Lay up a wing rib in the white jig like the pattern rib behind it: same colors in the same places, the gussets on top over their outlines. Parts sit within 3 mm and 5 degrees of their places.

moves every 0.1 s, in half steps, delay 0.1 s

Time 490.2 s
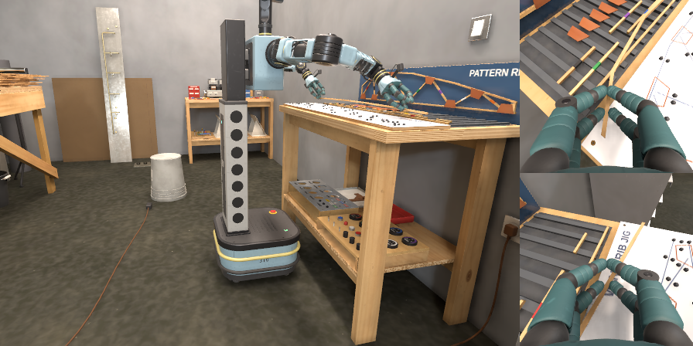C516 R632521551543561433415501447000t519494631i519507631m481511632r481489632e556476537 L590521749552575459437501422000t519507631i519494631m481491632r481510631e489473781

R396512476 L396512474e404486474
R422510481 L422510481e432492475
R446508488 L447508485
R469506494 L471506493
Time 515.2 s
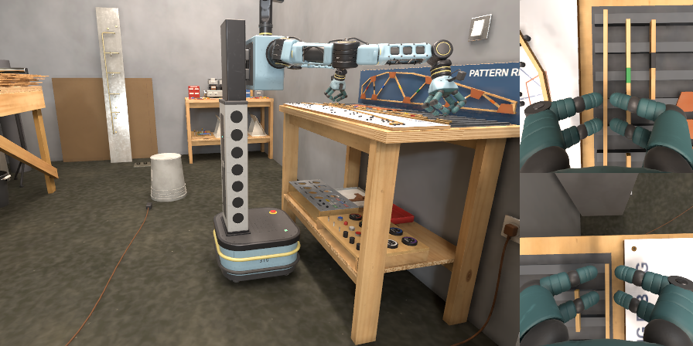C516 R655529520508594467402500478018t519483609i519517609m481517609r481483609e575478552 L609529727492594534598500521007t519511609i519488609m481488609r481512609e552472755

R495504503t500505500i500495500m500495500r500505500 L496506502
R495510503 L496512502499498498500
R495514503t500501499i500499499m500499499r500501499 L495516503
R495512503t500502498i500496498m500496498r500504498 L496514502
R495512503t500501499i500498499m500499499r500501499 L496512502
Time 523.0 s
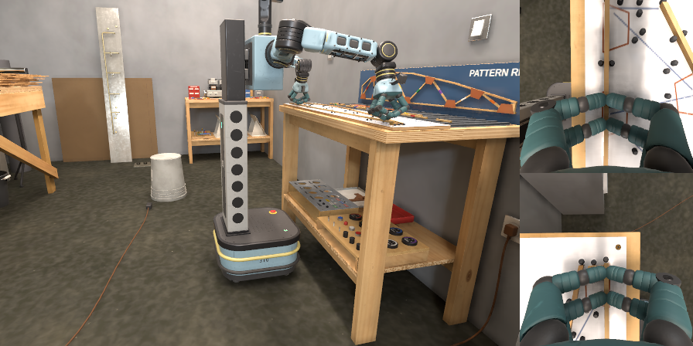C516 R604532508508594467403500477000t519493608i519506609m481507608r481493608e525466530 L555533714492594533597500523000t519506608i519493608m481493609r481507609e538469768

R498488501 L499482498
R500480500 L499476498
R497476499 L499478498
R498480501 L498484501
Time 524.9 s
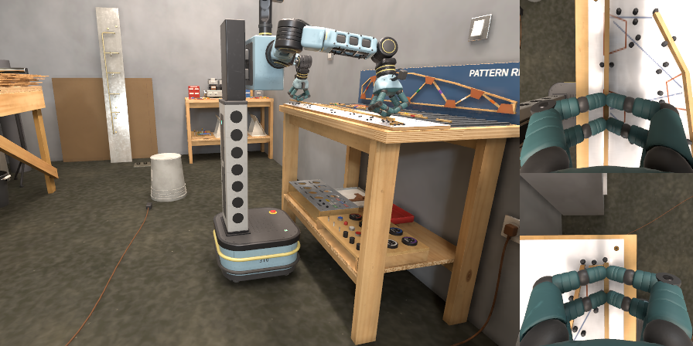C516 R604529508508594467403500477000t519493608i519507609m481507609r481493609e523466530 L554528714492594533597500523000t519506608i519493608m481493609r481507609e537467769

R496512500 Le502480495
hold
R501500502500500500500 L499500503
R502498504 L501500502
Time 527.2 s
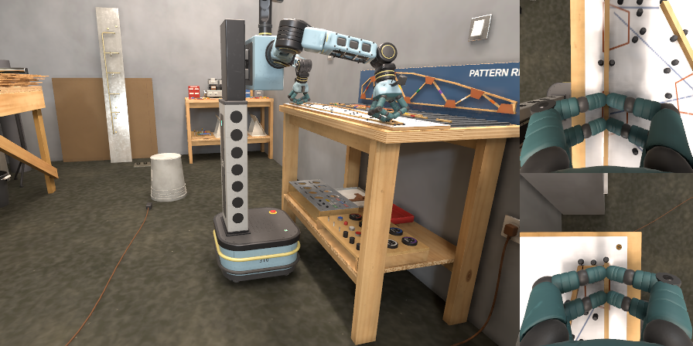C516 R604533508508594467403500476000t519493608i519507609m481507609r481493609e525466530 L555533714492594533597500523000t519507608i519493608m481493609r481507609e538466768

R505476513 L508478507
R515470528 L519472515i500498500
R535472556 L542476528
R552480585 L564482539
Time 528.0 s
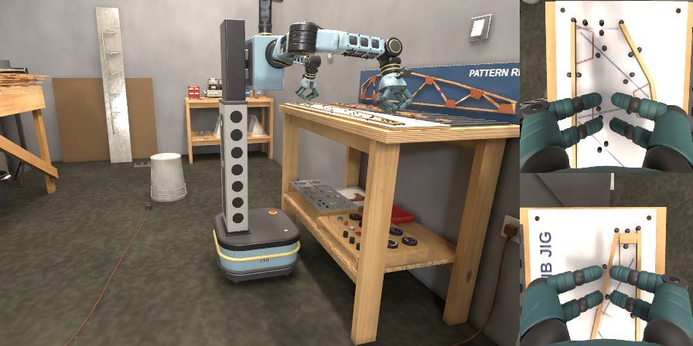C516 R616527526508594467403500476007t519488609i519511609m481512609r481488609e536469531 L569527722491594533597501524009t519513609i519488609m481488609r481512609e535464770

R592498646 L611500568e519496485
R591498649e626534562 L611500568
R591500649 L613498567
R591498649499500498500 L611500568
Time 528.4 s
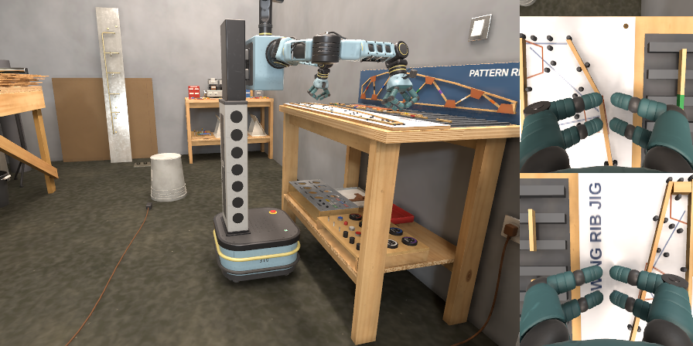C516 R632527550508594467403499476007t519488609i519511609m481512609r481488609e557476538 L588528733491594533597501524008t519512609i519488609m481488609r481512609e538464768

R591500649 L611502568
R590504647 L611506568
R581506636 L604508563
R573508620 L590508554
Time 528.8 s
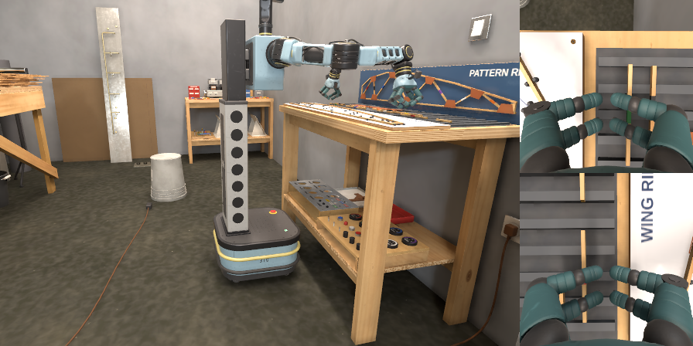C516 R648528575507594466403499477007t519488609i519511609m481512609r481488609e577479555 L606528744490594532597502524008t519512609i519488609m481488609r481512609e545465762

R553506592 L567506541
R536504563 L545504528
R518502534 L524502515
hold
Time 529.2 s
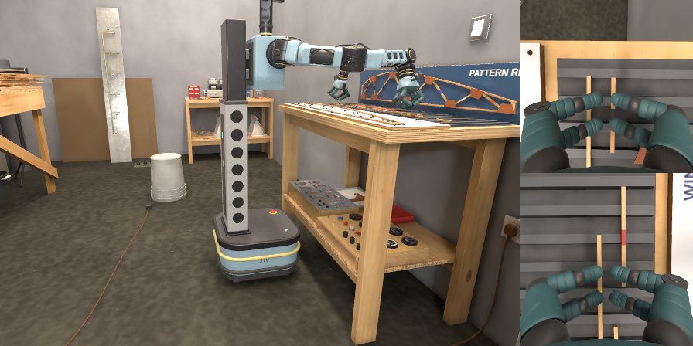C516 R658529592507594466403499477007t519488609i519511609m481512609r481488609e587480572 L620529752491594532597501524008t519512609i519488609m481488609r481512609e551467755

hold
hold
hold
hold
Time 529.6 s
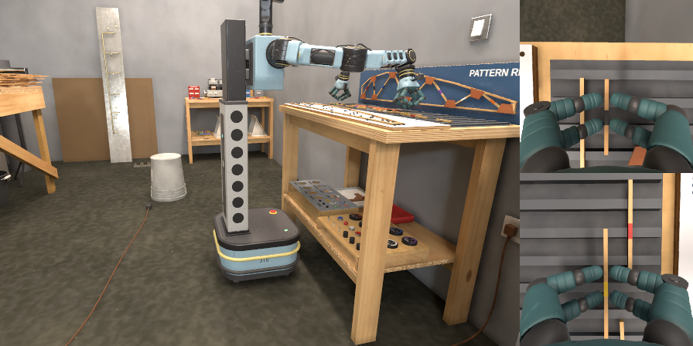C516 R659529594508594466403500476007t519488609i519511609m481512609r481488609e588480574 L621530753492594533597500523008t519512609i519488609m481488609r481512609e552468754

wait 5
R499498498
hold
hold
hold
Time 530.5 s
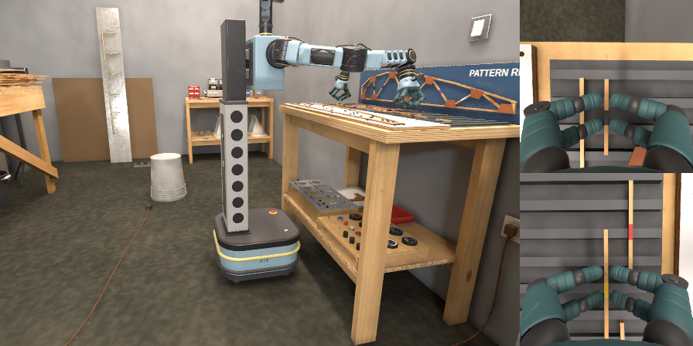C516 R660529593508594466403500476007t519488609i519511609m481512609r481488609e588480573 L621530753492594533597500523008t519512609i519488609m481488609r481512609e552468754

R497508499 L498506501
R497516499 L498514501
R499520498 L500518500
R499518498 L499518498
R499514498502500499500 L497514499
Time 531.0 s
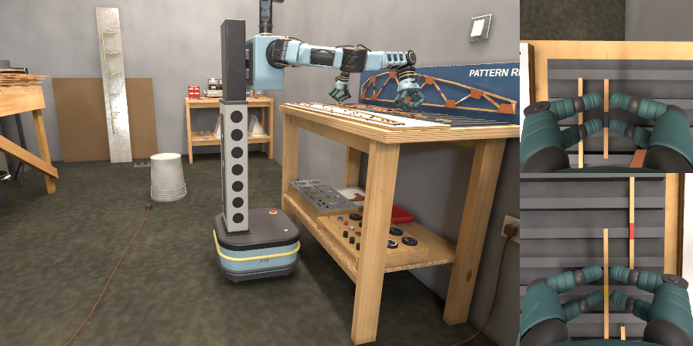C516 R660531593508594466403500476007t519488609i519511609m481512609r481488609e588481574 L621531753492594533597500523008t519512609i519488609m481488609r481512609e552468754

R497510499 L497510499
hold
L498502501
R498500501
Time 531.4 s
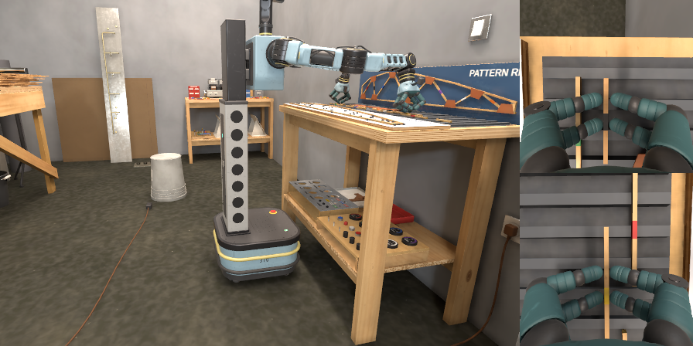C516 R660534593508594467403500476007t519488609i519511609m481512609r481488609e588482573 L621534752492594533597500523008t519512609i519488609m481488609r481512609e552469754

hold
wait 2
Rt500505500i500495500m500495500r500505500 Lt500495500i500505500m500505500r500495500
R496500500 L496500500
Rt500505500m500495500r500505500 L497502499t500495500i500505500m500505500r500495500
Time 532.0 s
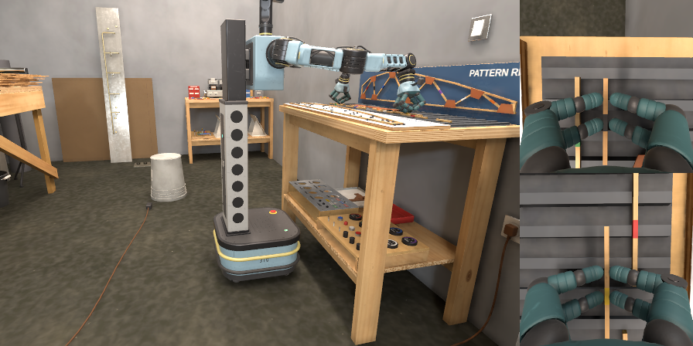C516 R660534593508594467403500476003t519490609i519510609m481510609r481490609e588482574 L621534753492594533597500523004t519510609i519490609m481490609r481510609e552470754

R497502499 Lt500495500i500505500m500505500r500495500
R498500501t500502498i500497498m500497498r500503498 Lt500498499i500502499m500502499r500498499
R498498501t500503497i500496497m500496497r500504497 Lt500498497i500503497m500504497r500496497
Rt500502498i500497498m500497498r500503498 L498500501t500498498i500503498m500503498r500497498
R497494499i500498499 L498496501
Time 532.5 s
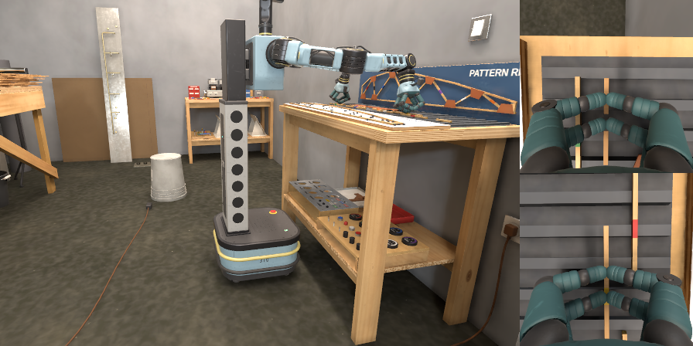C516 R660534593508594467403500476000t519494608i519507608m481507609r481493609e588482574 L621534752492594533597500523000t519506609i519493609m481493609r481507609e552470754

R497488499 L498490501
R496482500 L496482500r500497498
R488472507500504500500 L489472497500494500500
R479466516500506500500 L480466492500486500500
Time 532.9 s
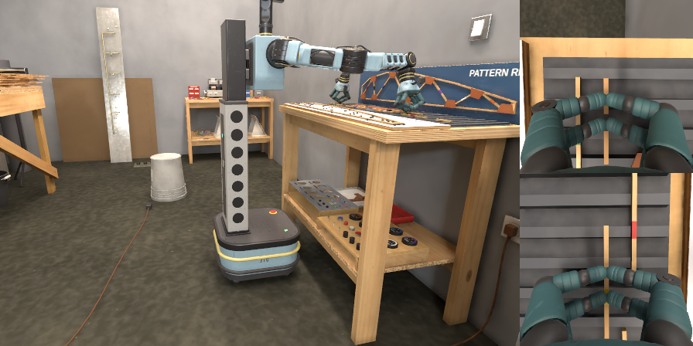C516 R660532593508594467403500476000t519494608i519507608m481507609r481493609e588482573 L621532753492594533597500524000t519506609i519493609m481493609r481507609e552469754

R458470532500512500500 L466470484500474500500
R440478548500518500500 L451478476501460502500t500499499
R420486563500524500500t500501500 L437486468501448502500i500502498
R408492574500528500500e503492501 L426492460501438502500
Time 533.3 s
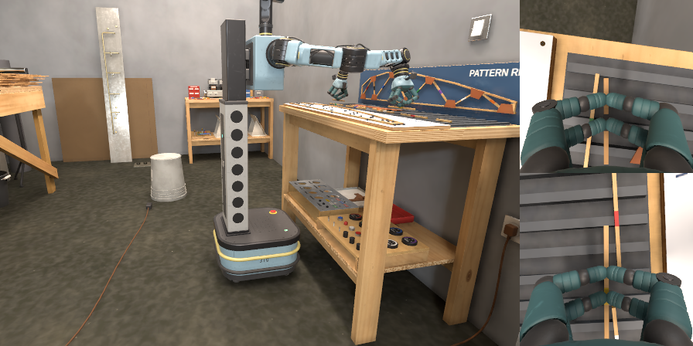C516 R651528600506594466401501485000t519494609i519507608m481507609r481493609e587481571 L614528749486594531591500542000t519506609i519494609m481493609r481507609e550467757

R400498581501532502500i500499499e504478503 L420496457500432500500e482494521
R397500582499532503500t500501499e507466510 L419498455500430500500e480496522
R394500582499532503500e510458515 L418498453499430503500
R395500583499532503500e512456523 L418500453499430503500
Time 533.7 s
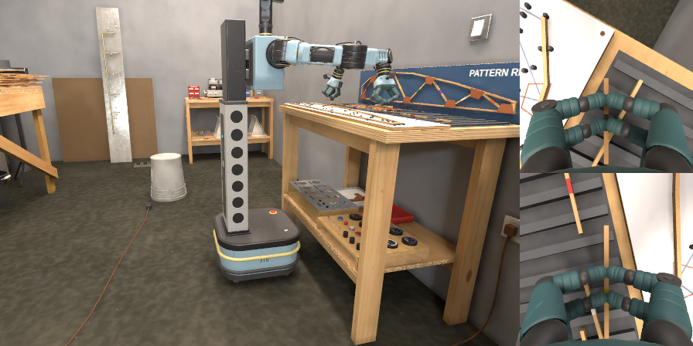C516 R637527612502594466400502500000t519494609i519507609m481507609r481493609e587478571 L603527742477594525571499570000t519506609i519493609m481493609r481507609e547466760

R395500583502534504500 L422498451499430503500t500499499
R395498583502534504500e513452536 L422498451498430501500e486500516
R395500583502532504500e515448544 L424500450498430501500i500501499e470508525
R395500583501532502500e513452550 L424500450498430501500
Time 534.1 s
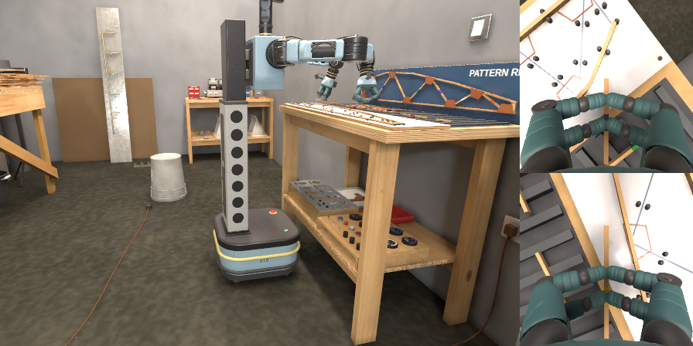C516 R620527626495594466402502518000t519494609i519507608m481507609r481493609e589472575 L590527734469594514539499592000t519506609i519493609m481493609r481507609e542466764

R395500583501534502500e513474554 L424498450498430501500
R396500585501534502500 L425500449498428501500
R396502585502534504500 L427500448499428503500
R398502584502532504500 L432502448497430504500
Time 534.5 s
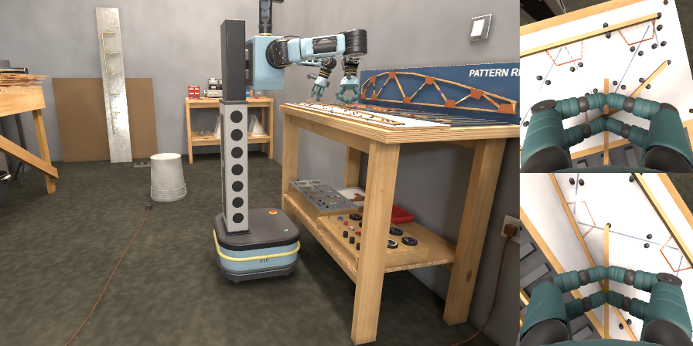C516 R603527640489594467407502536000t519494609i519507608m481507609r481493609e591466583 L578527725467594501500499600000t519506609i519493609m481493609r481507609e536467770

R405504578502530504500i500498499 L438502452496436502500
R414504569501526502500 L443504458498442501500
R433504554501520502500 L457502466498456501500
R454504536503514501500 L469502476498470501500
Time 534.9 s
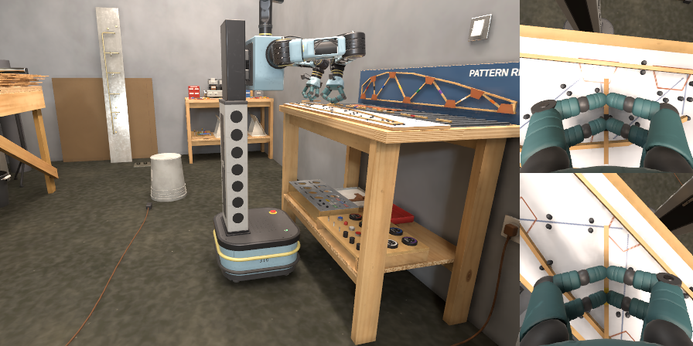C516 R588528653484594470414501551000t519494609i519507608m481507609r481493609e593467592 L568528718468594489465499594000t519506609i519493609m481493609r481507609e529469774

R475502520 L484500486498484501500
hold
Li500502499
hold
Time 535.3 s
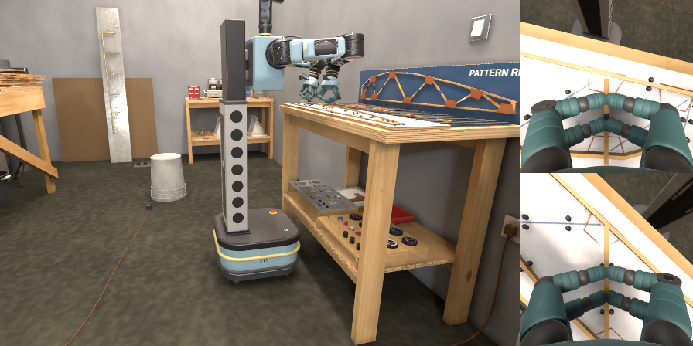C516 R583529657482594471416500555000t519494609i519507608m481507609r481493609e593467596 L565528716469594485455500589000t519506609i519493609m481493609r481507609e526469775

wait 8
L498500496
R498500496
L499500494
hold
R499500498
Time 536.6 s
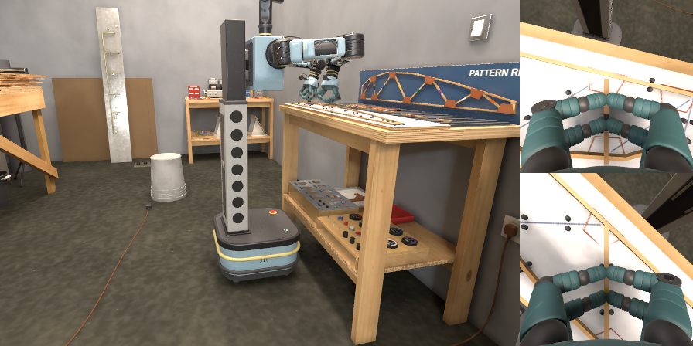C516 R583529656482594472416500555000t519494609i519507608m481507609r481493609e593467596 L565528715469594485455500590000t519506609i519493609m481493609r481507609e526469775

L499498498
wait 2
R499506498i500499499 L499506503502500499500
R500514500502500499500 L500516504503500496500
R500518500 L499520503
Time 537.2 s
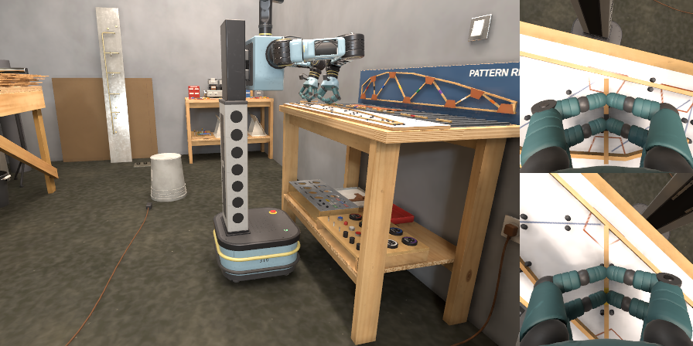C516 R583529656482594472416500555000t519494609i519507608m481507609r481493609e593467596 L565529715470594485455500590000t519506609i519493609m481493609r481507609e526469775

R498516501 L498518501
R496512497502500499500 L497512499
L496506497i500501499
R496504493 L494504497
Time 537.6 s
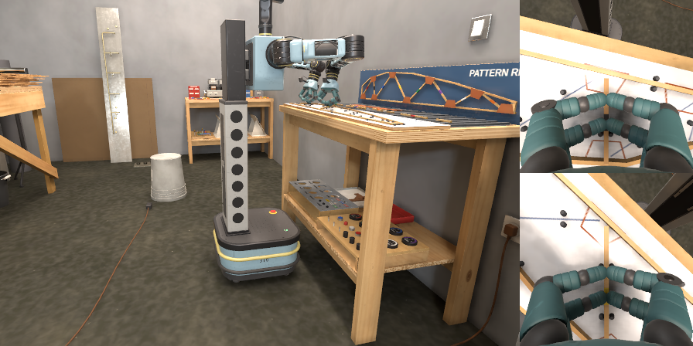C516 R583532657482594472416500555000t519494609i519507608m481507609r481493609e593469596 L565532716471594486455500590000t519506609i519493609m481493609r481507609e526470775

R495502491 L493502495
R495502491i500498499 L493502495
R497504495 L495504496
R499504498 L499504498
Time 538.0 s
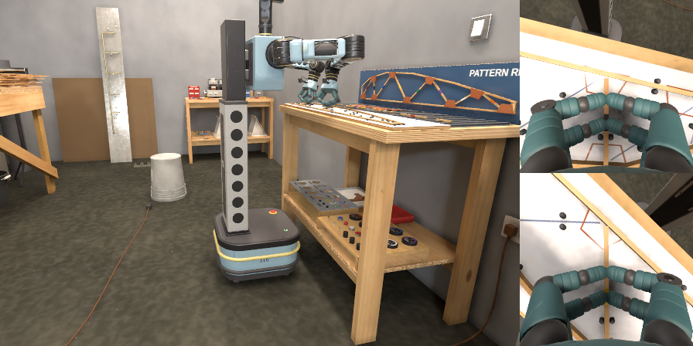C516 R583532656482595473416500555000t519494609i519507608m481507609r481493609e593469595 L565532715471595486455500590000t519506609i519493609m481493609r481507609e526471775

R501504502 L503502501
Li500502499
hold
hold
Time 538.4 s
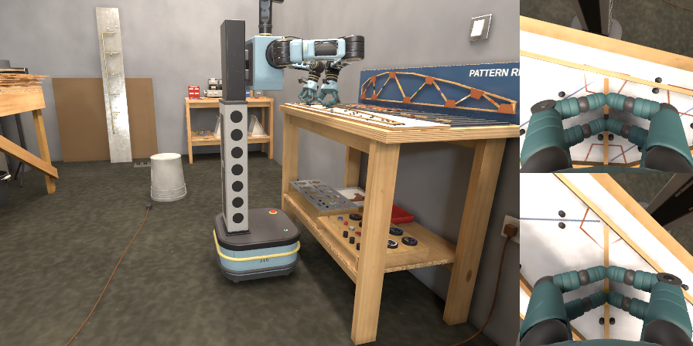C516 R583533656482595473416500555000t519494609i519507608m481507609r481493609e593469595 L565533716471595486455500590000t519506609i519493609m481493609r481507609e526471775

hold
R499496498t500499500i500500499m500499499r500500499 L499496498t500501500i500500499m500501499r500499499
R499492498t500496500i500503500m500503500r500497500 L499492498t500505500i500496500m500498499r500502499
R499484498t500494500i500505501m500505500r500495500 L499484498t500507501i500494501m500495500r500505500
R505476497500498500500i500505501 L503476501500506500500t500505500
R513472495500494500500t500498500 L507472505500512500500
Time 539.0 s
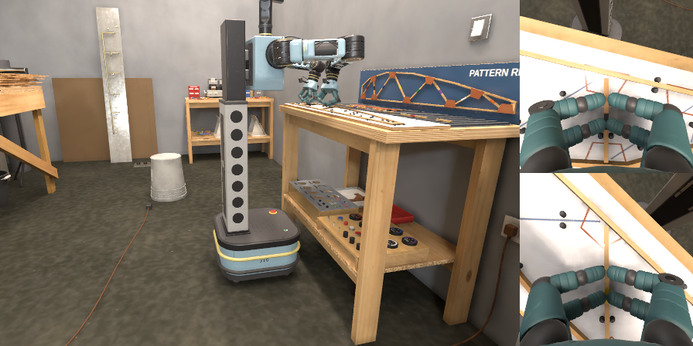C516 R583532656482595473416500555002t519490609i519509608m481509609r481491609e593469595 L565532716471595486455500590004t519510609i519490609m481492609r481508609e526470775

R531474490500488500500i500501500 L518474513500526500500i500499500
R547480486500482500500 L529482521500538500500e526486486
R565488481500476500500 L542490528500552500500
R575494478499472498500 L550494534501562502500t500499500
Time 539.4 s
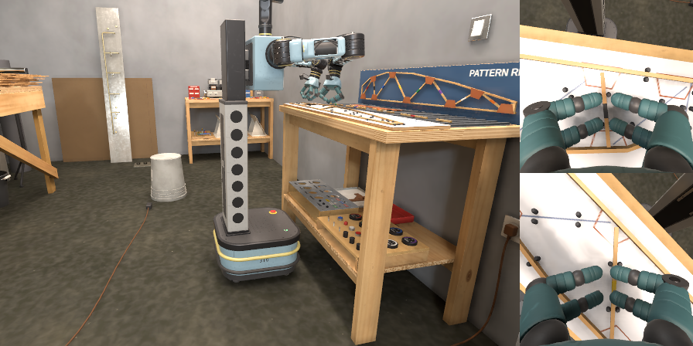C516 R588528655484595472413500550007t519488609i519512609m481512609r481488609e593467595 L568528718469594489467500594009t519513609i519488609m481488609r481511609e528469774

R582498475499470498500 L554496537501566502500
R583498476497468499500 L556498538500568500500
R584498475497468499500 L556498538502570499500
R584498478499468498500 L559498539502570499500
